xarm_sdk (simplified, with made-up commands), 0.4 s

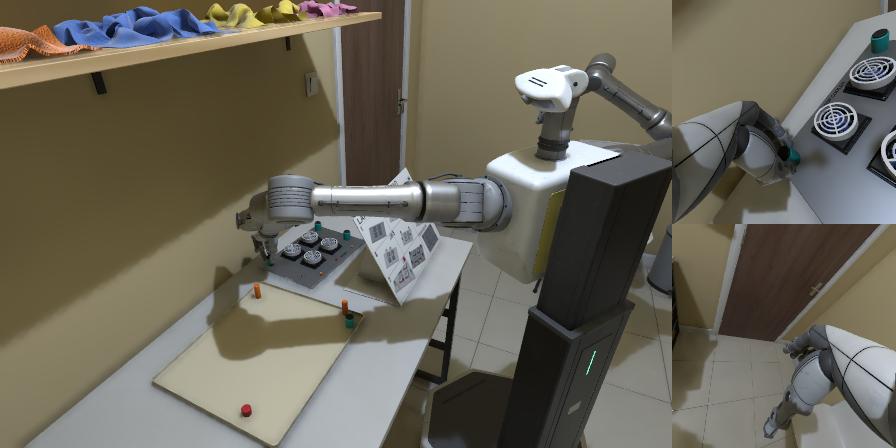R 427 -522 362, 0 0 -100, 100 0 0, 104, tips 9 -10 133, 25 112 135, 7 113 135, -11 113 131. L 614 558 40, 0 0 -100, -99 -12 0, 19, tips 16 -32 134, 26 -68 135, 6 -67 135, -11 -47 60. Base. Camera -539 856 819, 78 -38 -49, -46 -89 -5
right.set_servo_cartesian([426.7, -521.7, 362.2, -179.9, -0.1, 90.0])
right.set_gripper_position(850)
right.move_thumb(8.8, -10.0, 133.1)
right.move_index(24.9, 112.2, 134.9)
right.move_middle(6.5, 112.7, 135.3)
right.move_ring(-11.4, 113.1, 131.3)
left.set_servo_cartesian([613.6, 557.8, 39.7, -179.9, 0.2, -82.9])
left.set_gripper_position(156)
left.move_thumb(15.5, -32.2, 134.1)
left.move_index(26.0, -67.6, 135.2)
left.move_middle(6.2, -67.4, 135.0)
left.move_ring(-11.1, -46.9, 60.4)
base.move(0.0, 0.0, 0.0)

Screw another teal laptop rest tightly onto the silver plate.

right.set_servo_cartesian([426.8, -521.5, 362.2, -179.9, -0.1, 90.0])
left.set_servo_cartesian([614.1, 557.8, 38.9, -179.9, 0.0, -80.7])
left.set_gripper_position(178)
left.move_thumb(15.5, -31.7, 133.6)
left.move_index(25.9, -68.6, 134.9)
left.move_middle(6.2, -69.4, 134.9)
left.move_ring(-11.1, -47.0, 60.4)
base.move(0.1, 0.1, 0.0)
